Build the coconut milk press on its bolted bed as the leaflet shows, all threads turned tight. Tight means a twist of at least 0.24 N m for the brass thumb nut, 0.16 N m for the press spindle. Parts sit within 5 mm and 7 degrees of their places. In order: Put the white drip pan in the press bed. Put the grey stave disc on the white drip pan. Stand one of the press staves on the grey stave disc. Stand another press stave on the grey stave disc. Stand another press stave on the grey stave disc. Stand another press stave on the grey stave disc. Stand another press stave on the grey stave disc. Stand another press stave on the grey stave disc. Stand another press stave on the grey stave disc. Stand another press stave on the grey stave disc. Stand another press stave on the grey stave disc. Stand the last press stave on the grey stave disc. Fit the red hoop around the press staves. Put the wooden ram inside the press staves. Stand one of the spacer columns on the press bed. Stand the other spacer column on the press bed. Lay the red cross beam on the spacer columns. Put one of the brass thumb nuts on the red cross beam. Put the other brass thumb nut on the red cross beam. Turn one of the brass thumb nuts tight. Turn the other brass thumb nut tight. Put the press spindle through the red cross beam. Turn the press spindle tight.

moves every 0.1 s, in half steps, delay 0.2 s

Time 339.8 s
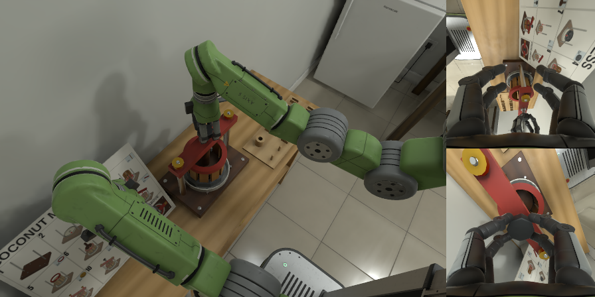C558 R496664368500600500525500403023t520481645i518520645m482522646r482479646e564624338 L458658307508596527421489560050t519533646i518467646m482466646r482533646e517627257

R502498500500596500500e496498501
R502498500500562500500
R502498500500524500500
hold
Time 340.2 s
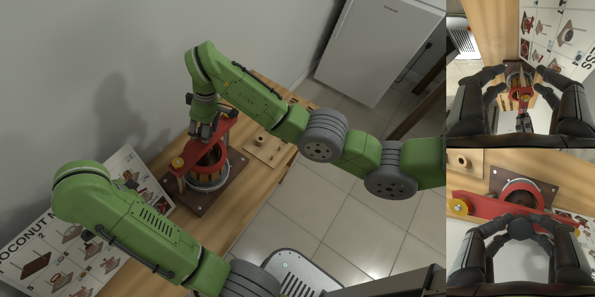C558 R496664368500600500458500409023t520481645i518520645m482522646r482479646e564624338 L458658307508596527421489560050t519533646i518467646m482466646r482533646e517627257

hold
R502498502500508500500
R502498502500512500500
R502498502500510500500
hold
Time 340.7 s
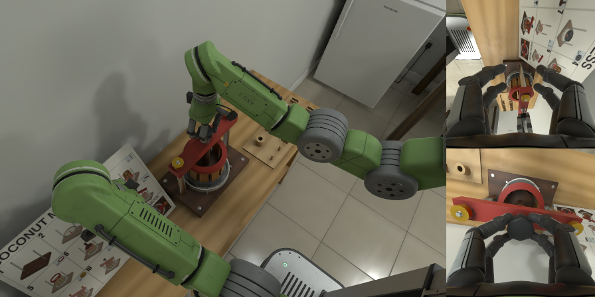C558 R496664368500600500453500412023t520481645i518520645m482522646r482479645e564624338 L458658307508596527421489560050t519533646i518467646m482466646r482533646e517627257

hold
R502498500500508500500
R502498500500514500500i501465481m501464482r501536481
hold
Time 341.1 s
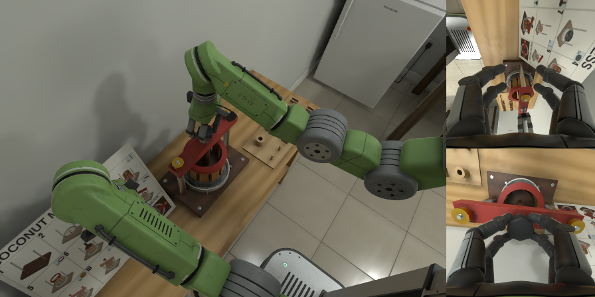C558 R496664368500600500450500413023t520481645i518520645m482522646r482479645e564624338 L458658307508596527421489560050t519533646i518467646m482466646r482533646e517627257

hold
hold
R502496500t499512496i501481493m501481493r501520493
R504496499500500500500t500499500i500499500m500499500r500501500
Ri500501500m500501500r500499500
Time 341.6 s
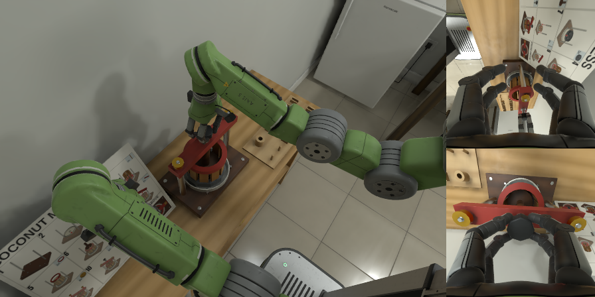C558 R496664368500600500446500416023t520481645i518520645m482522646r482479645e563624338 L458658307508596527421489560050t519533646i518467646m482466646r482533646e517627257

Rt500499500i500501500m500501500r500499500
Rt500499500i500501500m500501500r500499500
R504494499t500498500i500502500m500502500r500499500
R502480500t499490500i500510500m500508500r500491500
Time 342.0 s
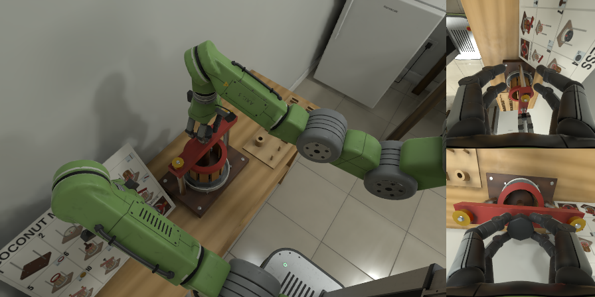C558 R496664368500600500446500416028t520478646i518523646m482524646r482476646e564624338 L458658307508596527421489560050t519533646i518467646m482466646r482533646e517627257

R504466501t499486501i500515500m500513500r500486500
R510462508t499490501i500511500m500510500r500489500
R516466519500500502500i500505500m500505500r500495500
R530466537503500505500
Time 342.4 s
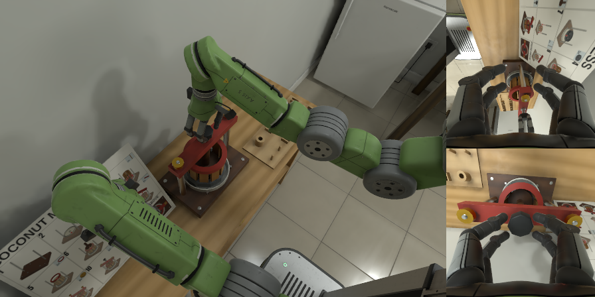C558 R496661368500600500446500416046t519469646i518531646m482531646r482468646e563622338 L458658307508596527421489560050t519533646i518467646m482466646r482533646e517627257

R544466556506500507500
R557468570508500511500
R562472577511500512500
R569484580511500512500
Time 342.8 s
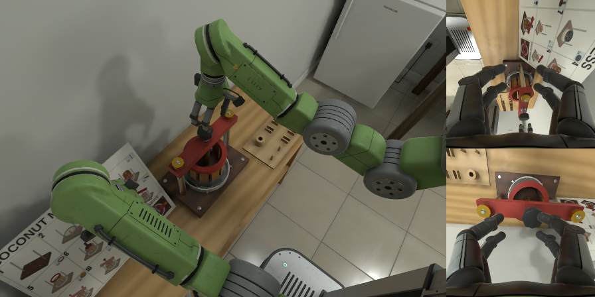C558 R501654375497600502446500416055t519465647i518536646m482536646r482463646e567618341 L458658307508596527421489560050t519533646i518467646m482466646r482533646e517627257

R571494580511500512500
R573504579511500512500
R573508577513500512500
R568504574510500508500
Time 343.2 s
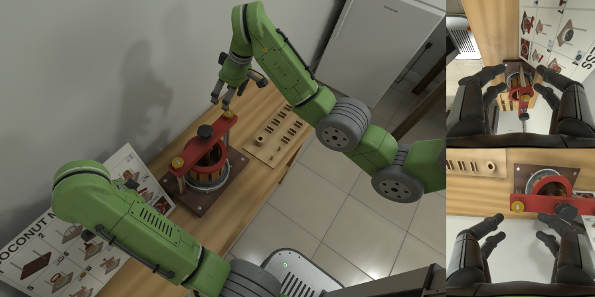C558 R514650392487599509446500416055t519465647i518536646m482536646r482463646e577623345 L458658307508596527421489560050t519533646i518467646m482466646r482533646e517627257

R561500567507500507500
R548496554
R534500536
R518500519
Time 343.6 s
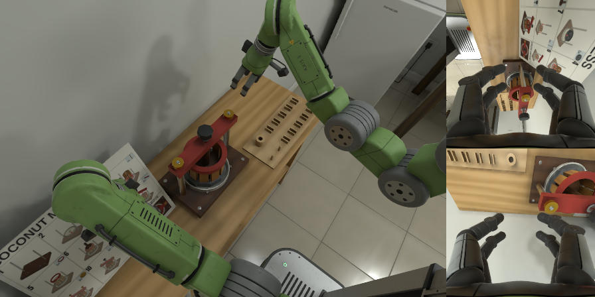C558 R527651408480597515446502416055t519465647i518536646m482536646r482463646e586628350 L458658307508596527421489560050t519533646i518467646m482466646r482533646e517627257

hold
hold
hold
hold
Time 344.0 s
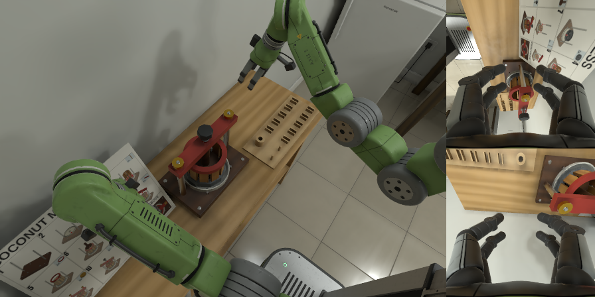C558 R531651413479597515446502416055t519465647i518536646m482536646r482463646e587628352 L458658307508596527421489560050t519533646i518467646m482466646r482533646e517627257

hold
R500498498
hold
hold
hold
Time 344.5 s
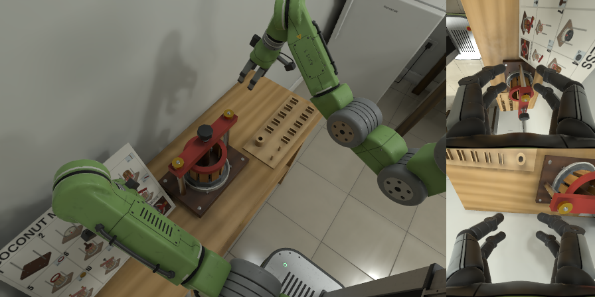C558 R531651413480597516446502416055t519465647i518536646m482536646r482463646e587628352 L458658307508596527421489560050t519533646i518467646m482466646r482533646e517627257

R502498498
hold
hold
hold
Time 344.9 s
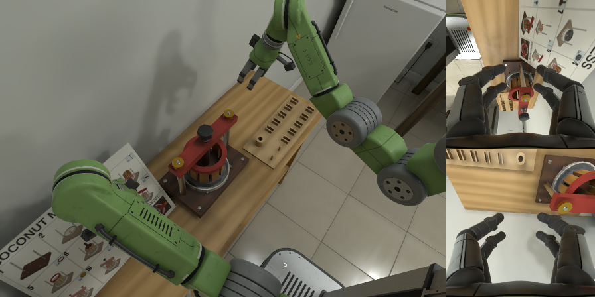C558 R531651413480597516446502416055t519465647i518536646m482536646r482463646e587628352 L458658307508596527421489560050t519533646i518467646m482466646r482533646e517627257

hold
hold
hold
hold
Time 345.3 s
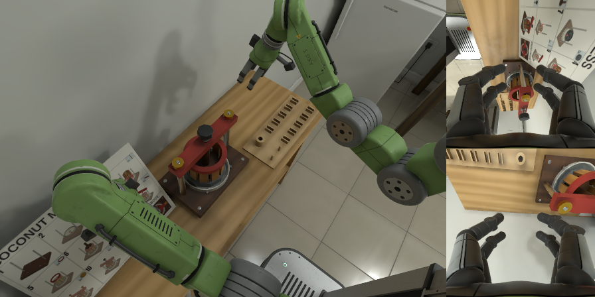C558 R531651413480597516446502416055t519465647i518536646m482536646r482463646e587628352 L458658307508596527421489560050t519533646i518467646m482466646r482533646e517627257

done
